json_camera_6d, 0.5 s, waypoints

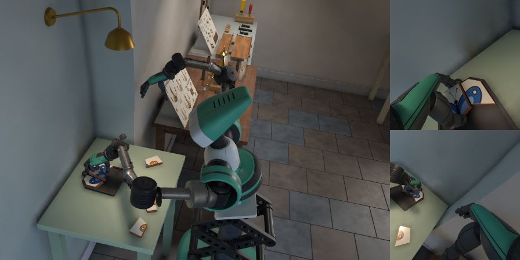R -196 -160 1826, -9 81 59, -99 -13 2, 96, tips 15 -12 123, 21 106 124, 4 106 125, -13 107 122, -28 104 102. L -456 196 1787, -14 80 58, 98 21 -5, 70, tips 15 -5 125, 24 -90 126, 6 -92 125, -10 -42 56, -22 -42 51. Base. Camera 1294, 10 -80 -59
{"right": {"position": [-0.196, -0.160, 1.826], "rotation": [-0.094, 0.579, -0.810, -0.992, -0.127, 0.024], "gripper": 0.096, "thumb": [0.015, -0.012, 0.123], "index": [0.021, 0.106, 0.124], "middle": [0.004, 0.106, 0.125], "ring": [-0.013, 0.107, 0.122], "little": [-0.028, 0.104, 0.102]}, "left": {"position": [-0.456, 0.196, 1.787], "rotation": [0.162, -0.559, 0.813, 0.976, 0.211, -0.050], "gripper": 0.070, "thumb": [0.015, -0.005, 0.125], "index": [0.024, -0.090, 0.126], "middle": [0.006, -0.092, 0.125], "ring": [-0.010, -0.042, 0.056], "little": [-0.022, -0.042, 0.051]}, "base": [0.000, 0.000, 0.000]}

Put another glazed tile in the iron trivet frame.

{"right": {"position": [-0.196, -0.160, 1.826], "rotation": [-0.094, 0.579, -0.810, -0.992, -0.127, 0.024], "gripper": 0.096, "thumb": [0.015, -0.012, 0.123], "index": [0.021, 0.106, 0.124], "middle": [0.004, 0.106, 0.125], "ring": [-0.013, 0.107, 0.122], "little": [-0.028, 0.104, 0.102]}, "left": {"position": [-0.463, 0.206, 1.795], "rotation": [0.163, -0.558, 0.813, 0.976, 0.211, -0.051], "gripper": 0.056, "thumb": [0.017, -0.038, 0.120], "index": [0.023, -0.073, 0.125], "middle": [0.006, -0.074, 0.123], "ring": [-0.010, -0.042, 0.057], "little": [-0.021, -0.041, 0.051]}, "base": [0.000, 0.000, 0.000]}
